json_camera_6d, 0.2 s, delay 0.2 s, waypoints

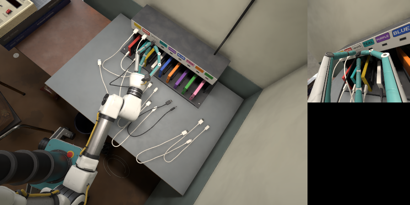R -11 -236 807, 30 -91 28, 48 40 78, 21, tips 0 -17 199, 13 7 199, -16 9 199. Base. Camera 841, 8 -31 -95
{"arm": {"position": [-0.011, -0.236, 0.807], "rotation": [0.826, 0.095, -0.555, 0.480, 0.398, 0.782], "gripper": 0.021, "thumb": [0.000, -0.017, 0.199], "index": [0.013, 0.007, 0.199], "middle": [-0.016, 0.009, 0.199]}, "base": [0.000, 0.000, 0.000]}

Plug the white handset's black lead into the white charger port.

{"arm": {"position": [-0.019, -0.232, 0.805], "rotation": [0.629, -0.032, -0.776, 0.684, 0.497, 0.534], "gripper": 0.023, "thumb": [0.000, -0.018, 0.199], "index": [0.016, 0.009, 0.199], "middle": [-0.016, 0.009, 0.199]}, "base": [0.000, -0.001, 0.000]}
